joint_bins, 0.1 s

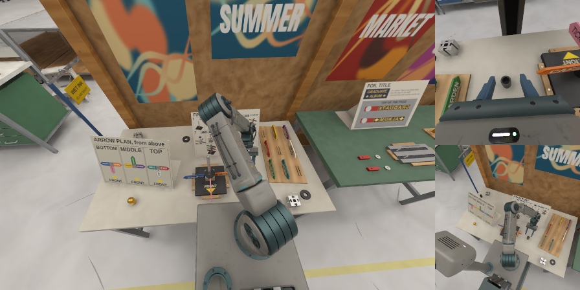R joints -25 67 -41 104 31 74 -35, 388 -51 90, -72 1 -69, 1 100 0, 54. Torso joints 590. Base. Camera -2 145 834, 60 -3 -80, -6 -100 0

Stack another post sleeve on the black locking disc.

128 128 128 128 128 127 128 125 128 128 128 128
